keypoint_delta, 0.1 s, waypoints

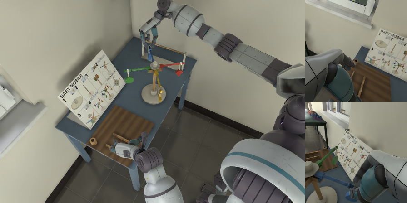R -8 943 1031, 6 94 -35, -98 -1 -20, 7, tips 22 37 153, 24 74 156, 9 55 84. L -106 1029 435, 5 72 69, 98 -19 12, 119, tips 21 14 152, 30 -130 154, 6 -130 154. Base. Camera 1251, 1 84 55, 100 -2 0

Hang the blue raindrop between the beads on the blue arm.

R499509500494499498508499501t501506499i500494499m500500500 L500500500t500500500 B500500500
